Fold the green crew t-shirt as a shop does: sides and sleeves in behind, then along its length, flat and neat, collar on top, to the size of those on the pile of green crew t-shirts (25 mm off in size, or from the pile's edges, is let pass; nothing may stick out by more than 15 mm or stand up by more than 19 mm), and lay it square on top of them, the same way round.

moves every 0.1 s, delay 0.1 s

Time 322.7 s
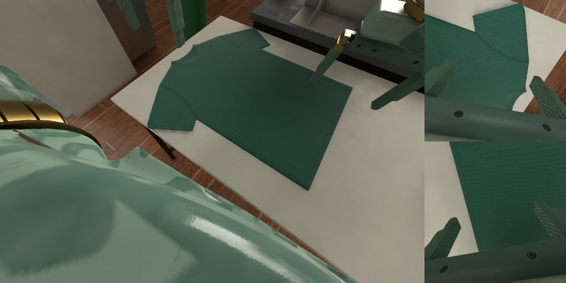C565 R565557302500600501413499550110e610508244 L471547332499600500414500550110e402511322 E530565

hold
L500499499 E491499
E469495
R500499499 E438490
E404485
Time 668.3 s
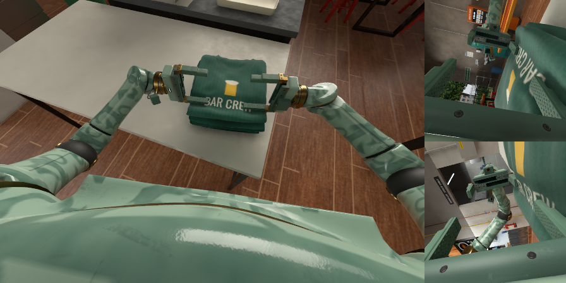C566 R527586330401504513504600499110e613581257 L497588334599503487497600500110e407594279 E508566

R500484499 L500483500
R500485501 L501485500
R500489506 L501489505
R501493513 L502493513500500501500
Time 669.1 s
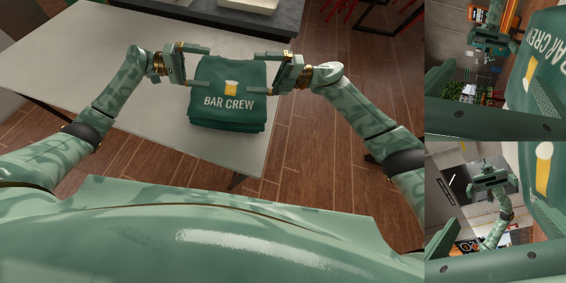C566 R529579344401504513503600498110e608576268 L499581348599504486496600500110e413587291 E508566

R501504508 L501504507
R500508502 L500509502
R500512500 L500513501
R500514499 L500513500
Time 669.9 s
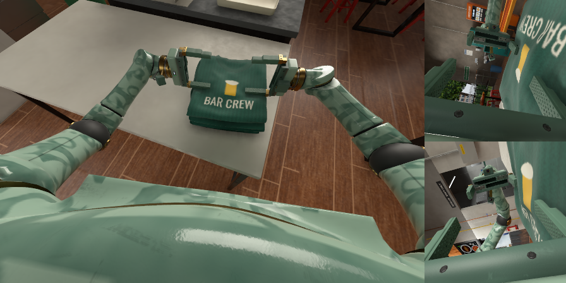C566 R530587347401504513504600498110e605578270 L499589351599504487496600500110e416589292 E508566

hold
L500500499
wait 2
R500503500 L500503500
R500505500 L500506500
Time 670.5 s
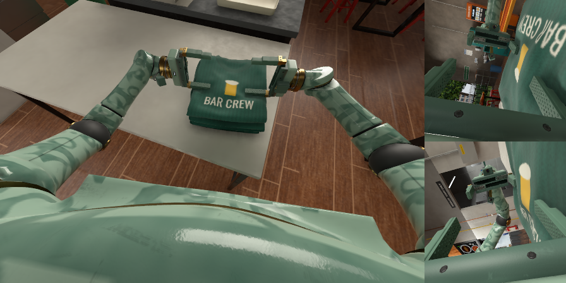C566 R530587347401504513504600498110e605579270 L499589351599504487496600500110e416589292 E508566

R500505500 L500507499
R500505500 L500507499
R500505500 L500508500
R500506500
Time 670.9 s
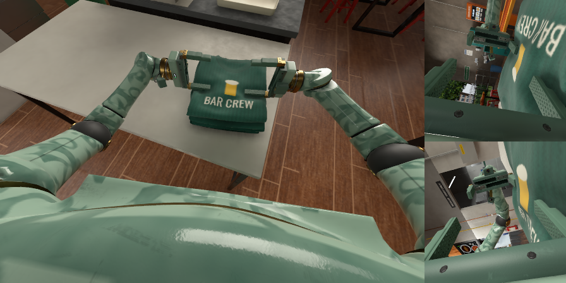C566 R530588347401504513503600498109e604579270 L499590351599504487496600501109e417589292 E508566

R500507500 L500508500
R500507500
R500507500 L500508500
R500508501
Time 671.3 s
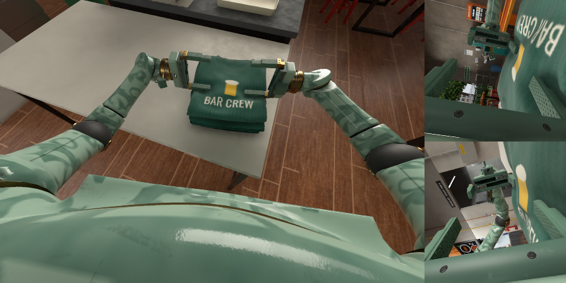C566 R530589347401503513503600499108e604579271 L499591351599504487496600501108e417589292 E508566

L500509500
hold
L500508500499500500500
hold
R500508500
hold
L500509500
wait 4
L500508500
hold
L500509500
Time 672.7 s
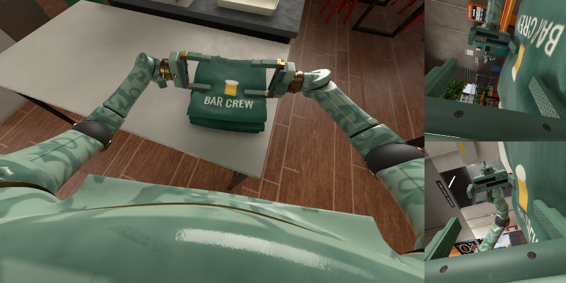C566 R530589347401504513503600499108e604579271 L499591351599504487496600501108e417589292 E508566

hold
hold
hold
R500509501
hold
R500508501
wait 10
R500509500
hold
hold
R500508501
hold
hold
R500503501 L500504500
R500497500500501500500 L500498500499499500500
R500491500 L500492500499498500500
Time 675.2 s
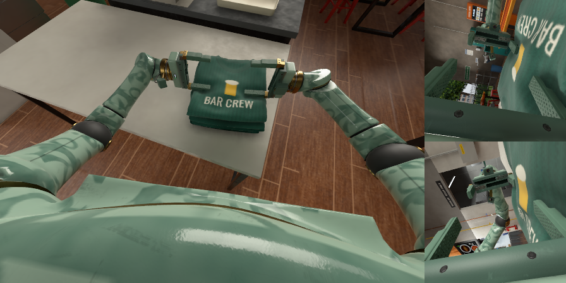C566 R530588347401504513504600498109e605579270 L499590351599504487496600500109e417589292 E508566

R500486500500502500500 L500487499500498500500
R500483500500502500500 L500484499500498499500
R500484500501502500500 L500485500500498499500
R500489503501502500500 L500489503500498500500
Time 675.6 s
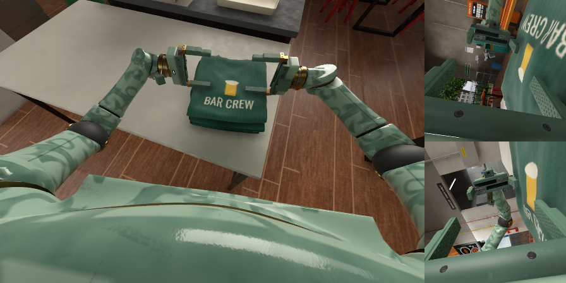C566 R530582347401504516504600498110e607577269 L499584351599504490496600500110e414589291 E508566

R501493508500502500500 L501493507
R502495516 L502495515500499500500
R503497522 L503497522
R502499519 L503499519
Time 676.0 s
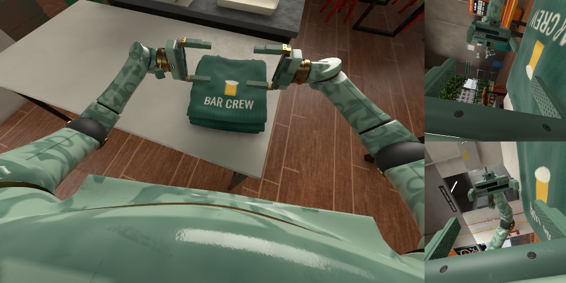C566 R530579353402504518504600499110e605575273 L500581357600504492496600500110e417586295 E508566

R501501512 L502501512
R501504504 L501504505
R500509501 L500508501
R500512500 L500512499
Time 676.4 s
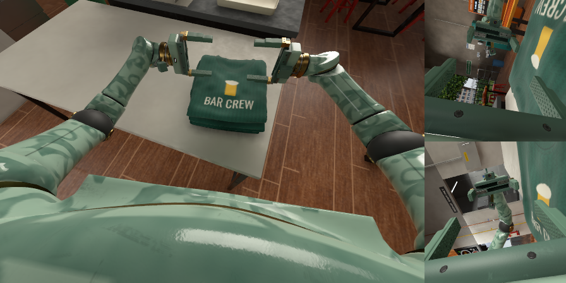C566 R531580356402504518504600499110e602575276 L501583360600504492496600500110e420585297 E508566

R500513499 L500513499
R500513499 L500513500
R500511499 L500511500
R500506500 L500507500
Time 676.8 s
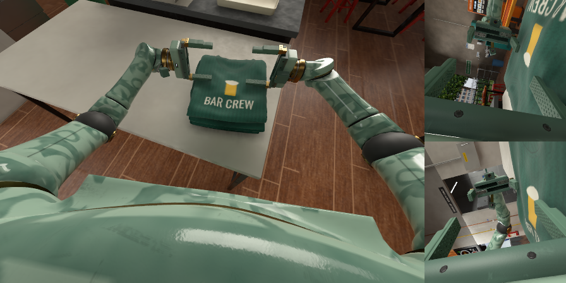C566 R531586356402504518504600499110e601577275 L501589360600504492496600500110e422586297 E508566

R500502500
hold
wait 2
R500501499 L499502499
R500504499 L499504499
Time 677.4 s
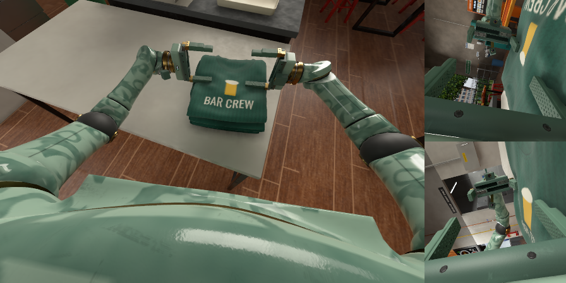C566 R531587356402504518504600499110e600577276 L501589360600504492496600500110e422586296 E508566

R500505500 L500506500
R500505500 L500506500
R500505500500500500500 L500506500
R500506500 L500507500
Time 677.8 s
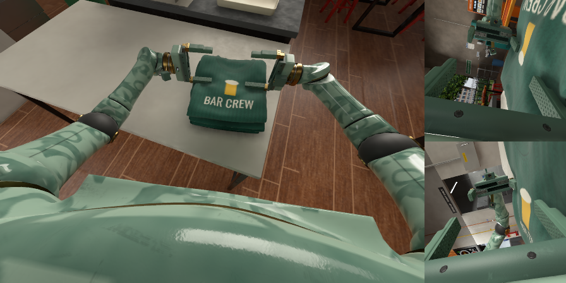C566 R531588357402504518504600499109e600577276 L501590361600504492496600500109e422586297 E508566

R500507500 L500507500
R500507500 L500508500
R500508500 L500508500
L500509500
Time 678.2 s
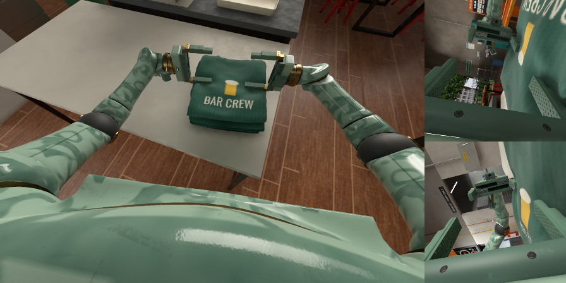C566 R531589357402503518503600500108e599577277 L501591361600504492496600501108e423586297 E508566

R500508500
R500509500
hold
L500509500
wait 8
R500509501
hold
hold
hold
L500510500
hold
hold
L500509500
hold
hold
L500510500
hold
hold
hold
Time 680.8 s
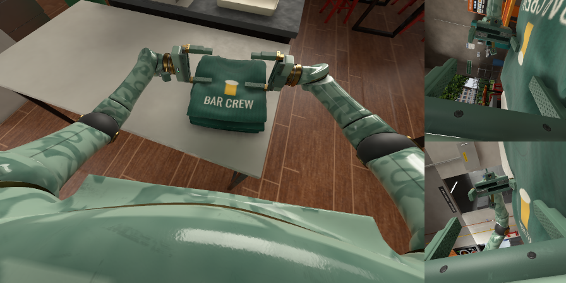C566 R531589357402503518503600500108e599577277 L501591361600504492497600501108e423587297 E508566

L500509501
hold
L500510500
hold
hold
hold
L500509500
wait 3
R500504500499501500500 L500504500499499500500
R500498500499502500500 L500498500
R500492500500503500500 L500492500499498500500
R499486500500503500500 L500487500499497500500
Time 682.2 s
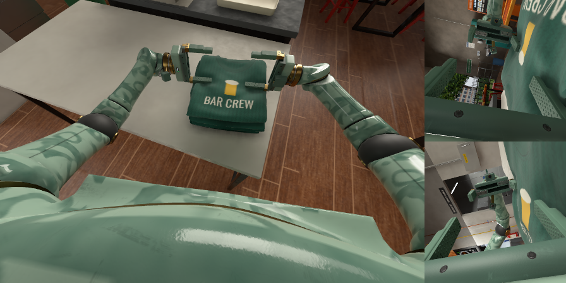C566 R531587356402504520504600499110e601577274 L501589360600504494496600500110e421587295 E508566

R500483499500504500500 L500484499500496500500
R500484500500504500500 L500484500500496499500
R501489503500503500500 L500489503500497499500
R501493509500502500500 L501493508500498500500
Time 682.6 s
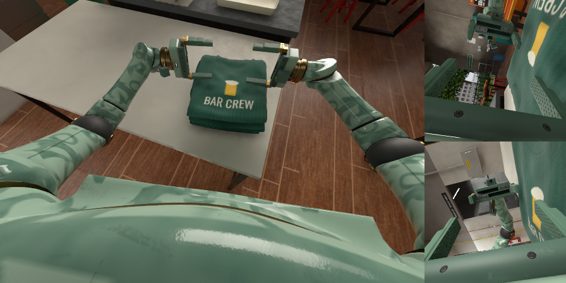C566 R531581357403504525504600499110e604577273 L501583361600503499497600500110e418587295 E508566

R502496518 L502496518
R503497525500501500500 L504497525
R503499522 L504499522
R502501513 L502501514
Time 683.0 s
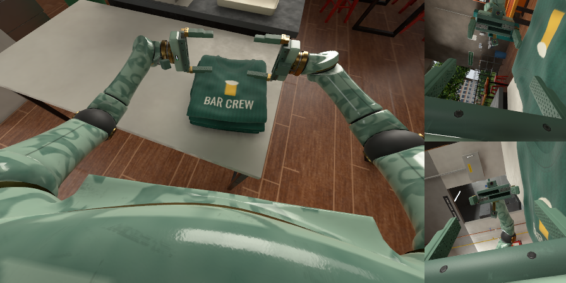C566 R532579365404504526504600499110e599573279 L502582369600503500497600500110e424582301 E508566

R501505505 L500504505500499500500
R500508501 L500508501
R500512499 L500512500
R500513499 L500514500
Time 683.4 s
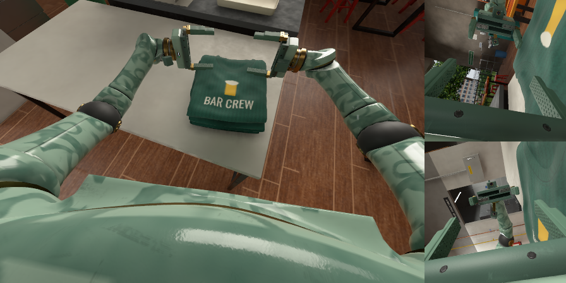C566 R532583367404504527504600499110e597574280 L502585371600503500497600500110e426582301 E508566

R500512500 L500513499
R500511500 L500511499
R500507499 L500506499
hold
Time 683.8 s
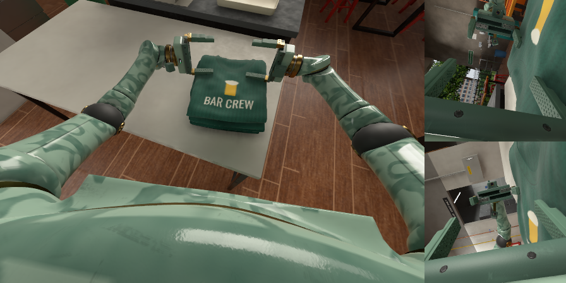C566 R532587367404504527504600499110e595575281 L502589371600503501497600500110e428583301 E508566

hold
hold
R500502500 L500502500
R500504499 L500504500
R500505499 L500505500
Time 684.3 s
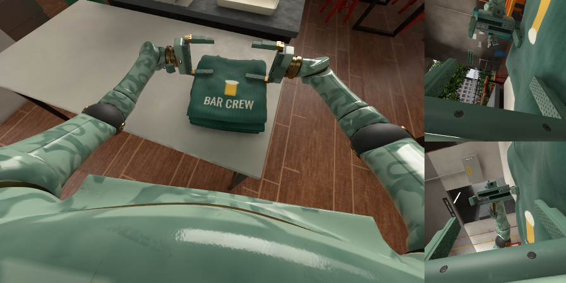C566 R532587367404504527504600499110e595575281 L502590371600503500497600500110e428583301 E508566

R500506500 L500506500
R500506500500500500500 L500507500
R500506500 L500507500
R500507500 L500508500
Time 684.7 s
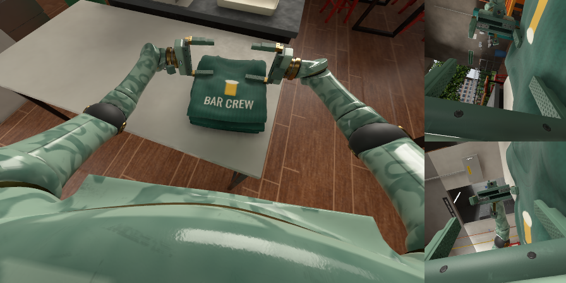C566 R532588367404503527504600500109e594575282 L502590371600503501497600500108e429583302 E508566

R500508500
L500509500
R500509500
L500509500
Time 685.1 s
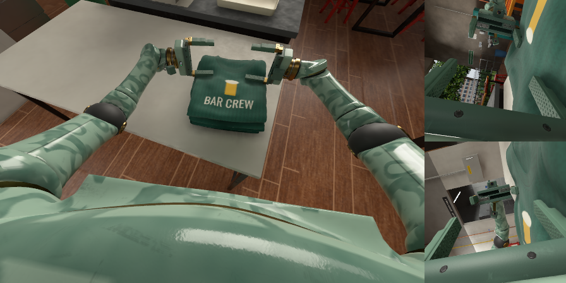C566 R532589367404503527504600500108e594575282 L502591372600503501497600500108e429583302 E508566

hold
hold
L500510500
hold
L500509500
R500509501
hold
R500509500 L500510500
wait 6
R500510501
hold
R500509500
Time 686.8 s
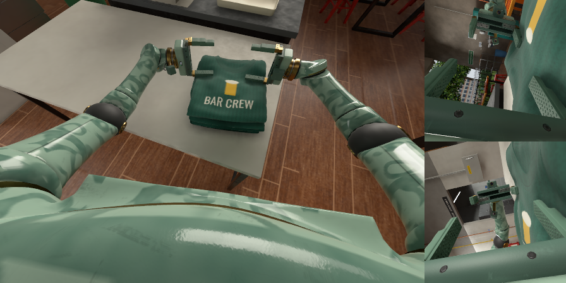C566 R532589368404503527503600500108e594575282 L502591372600503501497600501108e429583302 E508566

hold
hold
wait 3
R500510501
hold
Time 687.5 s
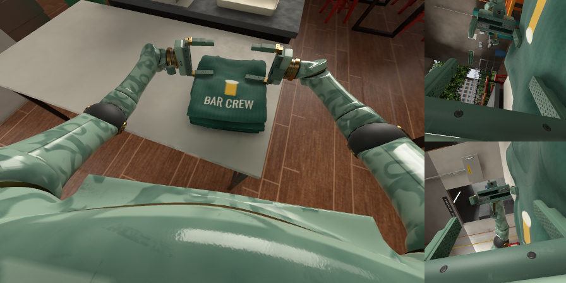C566 R532589368404503527503600500108e594575282 L502591372600503501497600501108e429583302 E508566

hold
hold
R500509500
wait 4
R500510501
hold
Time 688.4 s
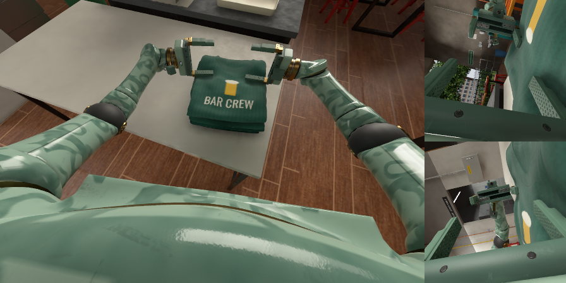C566 R532589367404503527504600500108e594575282 L502591372600503501497600501108e429583302 E508566

hold
hold
R500504500 L500506500
R500498500 L500501500
R500491500 L500495500
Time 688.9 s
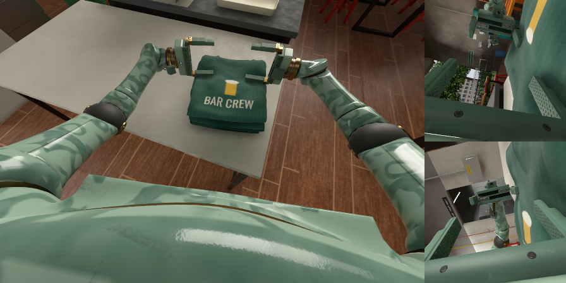C566 R532588367404504527504600499109e595575281 L502590371600504501496600500109e428583301 E508566

R500485500 L500490500
R500482500 L500485499
R500483499 L499482499
R501488499500501500500 L499483499500500500500
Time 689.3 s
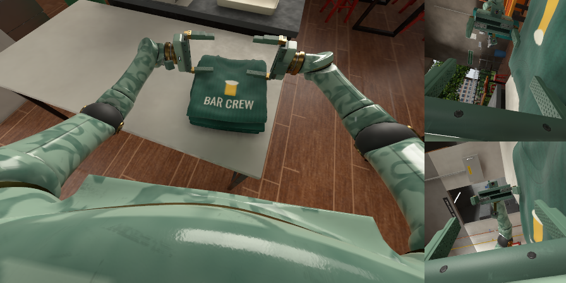C566 R532581367404504527504600499110e597573280 L502584371600504500496600500110e426582301 E508566

R503493498 L497484500500499501500
R512498495500502500500 L491485499500499502500
R522500491500503500500 L483485498500499503500
R534501486500504500500 L474485497501499504500
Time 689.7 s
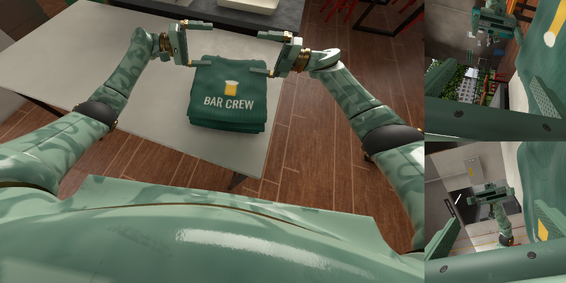C566 R537580365405504530504600499110e602573277 L498578371600507502493600500110e421580301 E508566

R541502483500504500500 L468486497501499504500
R545503481500504500500 L464487496501499503500
R544504481500503500500 L464487495500499503500
R538504482500503501500 L468487494500499504500
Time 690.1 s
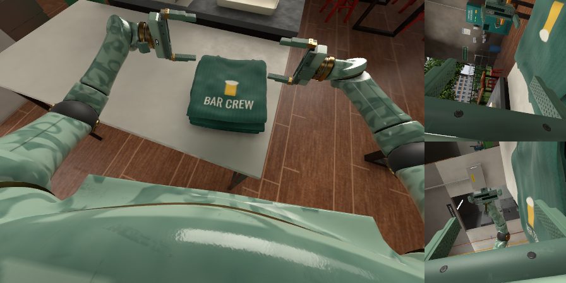C566 R556581358407505536504600498110e613574265 L484572369599512504488599500110e410577299 E508566

R531506484500504501500 L473486493501499504500
R527510485500505501500 L475486491501499504500
R524513485501505501500 L477487489501499504500
R521515486501504500500 L479488489501499503500
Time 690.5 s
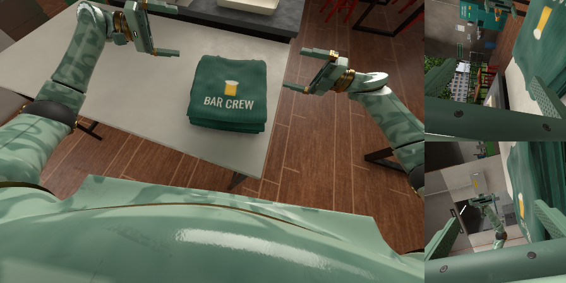C566 R568585351409503542503600499110e619575256 L473566366598518506482598501110e400574295 E508566

R518517487500504500500 L481489489501499503500
R516518489500504501500 L483491489500500503500
R514517489500504501500 L485491490500500502500
R512515491500503500500 L487492491501500502500
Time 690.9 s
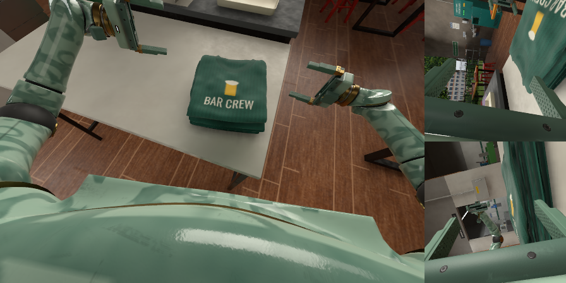C566 R575592346412502548502600499110e621577249 L465562362597522507478597502110e393571291 E508566

R509512492500502500500 L489493492501500502500
R504507495 L494496495500500501500
L498499498
R500501500
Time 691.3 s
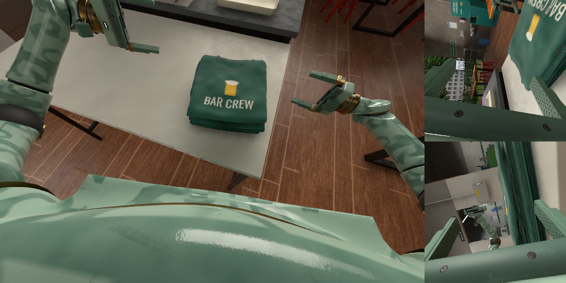C566 R578596344413502549502600499110e621578246 L462560360597524508476597502110e390569289 E508566

hold
R500499499
R497494498500499500500 L504503497500501499500
R495488496500498500500 L508506495500501498500
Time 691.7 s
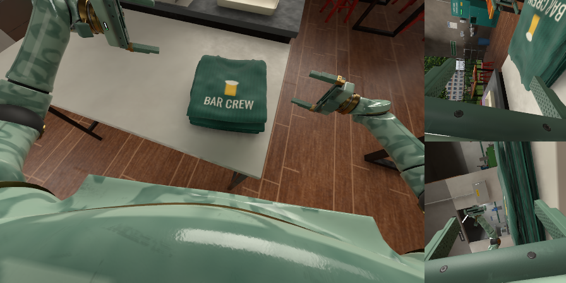C566 R577594344412502548502600499110e621577246 L464561359597523507477597502110e390570289 E508566

R493484495500497500500 L511509494499502498500
R491482494500496500500 L512509493499502497500
R489481493500495500500 L513511493500503497500
R486480493501494500500 L515511492500503497500
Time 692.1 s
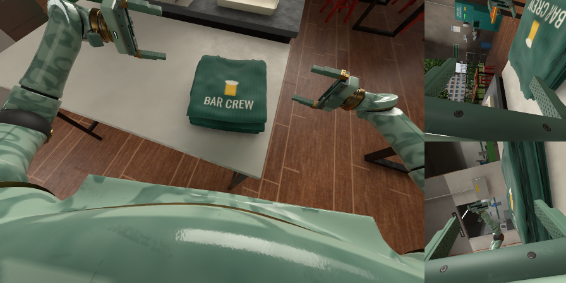C566 R574588342410502544502600499110e623574246 L468565357598520504480598502110e392574288 E508566

R484481493501494500500 L517512491499503496500
R482482493500494501500 L518512491499503496500
R479484493500493501500 L519512490499504496500
R476488493500493500500 L520512490499504496500
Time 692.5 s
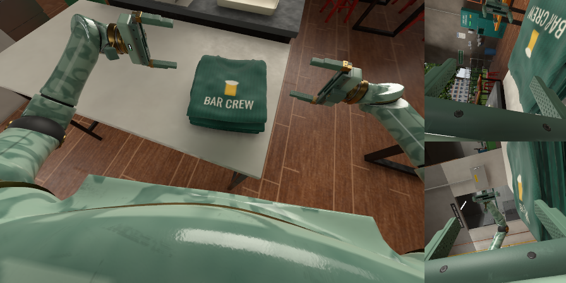C566 R566580339406502535502600499110e624573247 L476570353599514499486599502110e396579288 E508566

R472493494500493500500 L521512490499504496500
R467497494500493500500 L523511489499504496500
R458499495500494501500 L526509489499503496500
R451500495500494501500 L527508489500503496500
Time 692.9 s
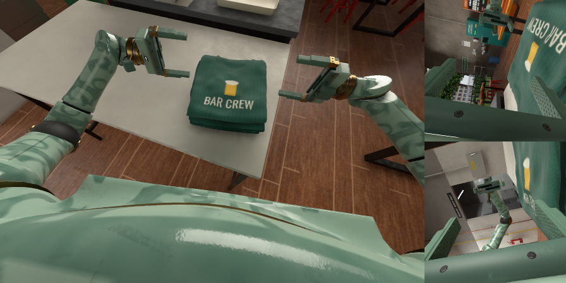C566 R552578337403501526501600499110e621575251 L486575349599508493492600501110e402584287 E508566

R449500496500494501500 L526508489500503496500
R453500497500494501500 L524508490499503496500
R460500498501494500500 L520509492499503497500
R471499499501494500500 L514509494499503497500
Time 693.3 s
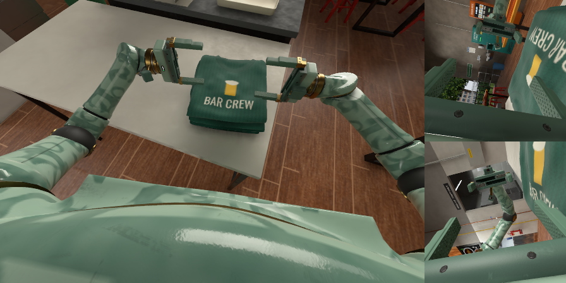C566 R532578336401500517500600500110e614579259 L496578345599502489498600500110e409589287 E508566

R484501499500496500500 L507510496500502498500
R494504499 L503510498
R499508499 L501510499
R500510499 L501511499500500500500
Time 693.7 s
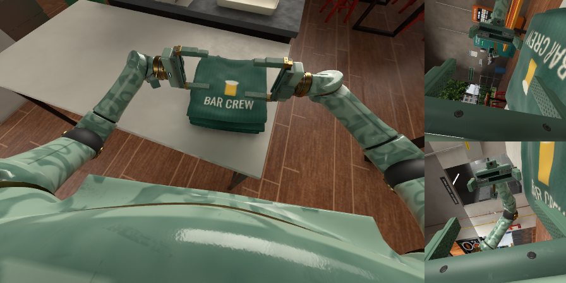C566 R527580336401500514500600500110e611580261 L498583344599500487500600500110e412591286 E508566

R499512499 L501511499
R499512499 L501510499
R500511499 L500509500
R500509499 L500508500
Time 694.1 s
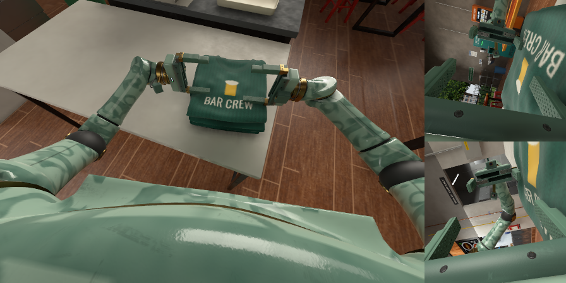C566 R527586335401500514500600500110e610582261 L498588344599500487500600500110e413592286 E508566

R500505499
hold
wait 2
R500501500 L499501499
R500503500 L499503499
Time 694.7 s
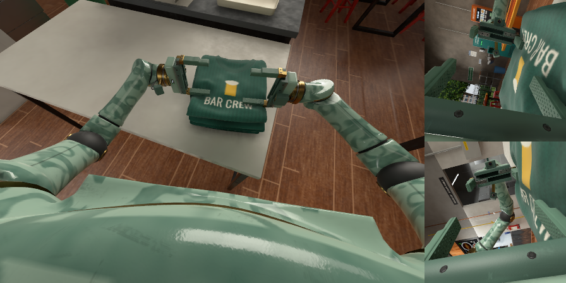C566 R527587335401500514500600500110e610582261 L498589343599500487500600500110e413593285 E508566

R500505500 L500505500
R500506500 L500507500
R500507500 L500507500
R500508500 L500508500
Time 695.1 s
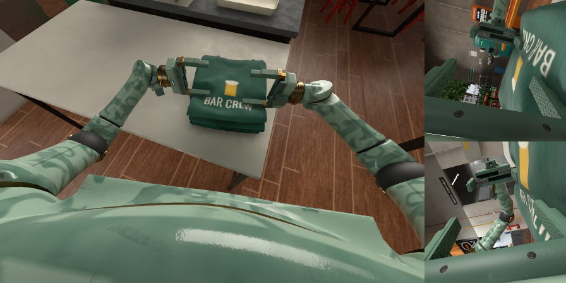C566 R527588336401500514500600500109e609583261 L498590344599500487500600500109e414593286 E508566

R500508500 L500509500
R500509500 L500510500
L500510500
R500510501 L500511500
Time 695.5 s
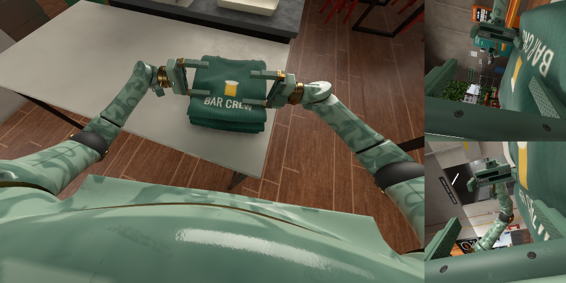C566 R527588336401500514500600501107e609583262 L498590344599500487500600501107e414593286 E508566

hold
hold
R500510501
L500511501
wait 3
R500511501
hold
R500510501
L500512500
hold
hold
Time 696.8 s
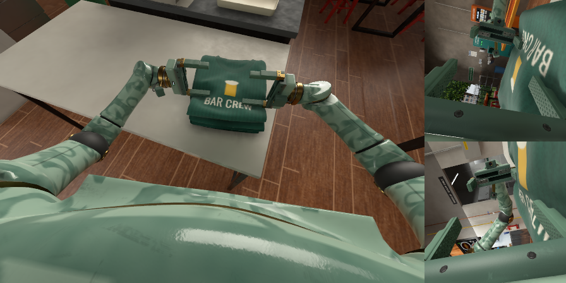C566 R527588336401500514500600501107e609583262 L498590344599500487500600501107e414593286 E508566

R500511501 L500511501
hold
hold
hold
L500512500
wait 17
L500512501
hold
hold
hold
hold
R500512501
hold
R500511501
hold
hold
hold
hold
hold
hold
hold
hold
hold
R500506501 L500507501
R500499501 L500502500
